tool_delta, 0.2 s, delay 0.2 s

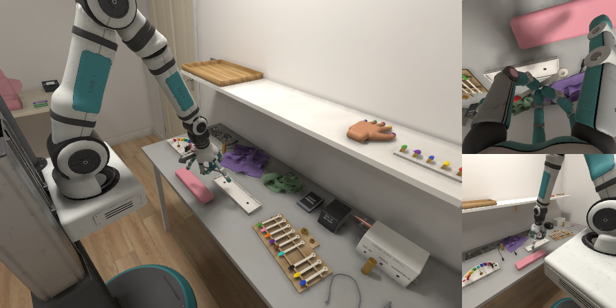R -58 599 749, 22 96 19, 43 -27 86, 6, tips 0 -11 133, 104 -34 136, 7 9 133, -7 9 134, -104 -33 137. Base. Camera 745, 2 57 82, 100 -4 0

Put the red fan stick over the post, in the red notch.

R590554502495506431494t500502498i499500501m499498498r501498499l500500500 B500500500
